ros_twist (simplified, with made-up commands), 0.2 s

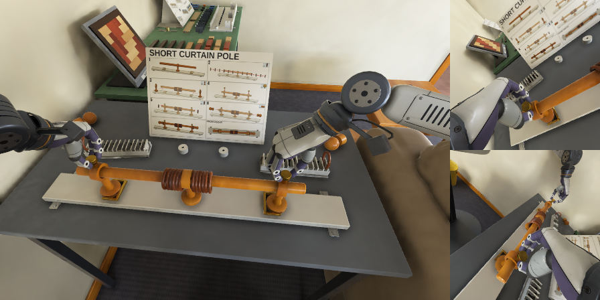R 451 -101 156, 0 -1 -100, -18 98 -1, 17, tips 14 30 124, 24 64 125, 6 62 125, -10 40 62, -21 40 56. L 449 367 156, -1 1 -100, -100 -5 1, 18, tips 16 -30 124, 24 -62 126, 6 -63 125, -10 -40 62, -21 -40 56. Base. Camera 129 8 559, 69 7 -72, 10 -100 0

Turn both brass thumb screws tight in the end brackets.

right_twist: {linear: {x: -0.005, y: 0.003, z: -0.005}, angular: {x: 0.01, y: 0.00, z: -1.52}}
right_gripper: {position: 0.003}
right_thumb: {thumb_x: 0.000, thumb_y: 0.000, thumb_z: 0.000}
right_index: {index_x: 0.000, index_y: 0.000, index_z: 0.000}
right_middle: {middle_x: 0.000, middle_y: 0.000, middle_z: 0.000}
right_ring: {ring_x: 0.000, ring_y: 0.000, ring_z: -0.008}
right_little: {little_x: -0.005, little_y: -0.003, little_z: -0.003}
left_twist: {linear: {x: 0.001, y: 0.004, z: 0.001}, angular: {x: 0.02, y: 0.03, z: -1.53}}
left_gripper: {position: 0.003}
left_thumb: {thumb_x: 0.000, thumb_y: 0.000, thumb_z: 0.000}
left_index: {index_x: 0.000, index_y: 0.000, index_z: 0.000}
left_middle: {middle_x: 0.000, middle_y: 0.000, middle_z: 0.000}
left_ring: {ring_x: 0.000, ring_y: 0.000, ring_z: -0.008}
left_little: {little_x: 0.000, little_y: 0.000, little_z: 0.000}
cmd_vel: {linear: {x: 0.000, y: 0.000}, angular: {z: 0.00}}
